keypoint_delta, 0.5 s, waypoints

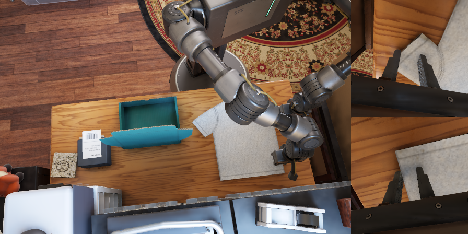R 401 1135 145, 1 99 -11, -99 0 -11, 26. L 443 1134 338, -1 100 0, -99 -1 -11, 32. Base. Camera 1160, -3 96 29, 100 3 0

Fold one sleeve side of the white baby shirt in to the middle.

R498509501500499503501500503 L493509505501500499501499499 B500500500
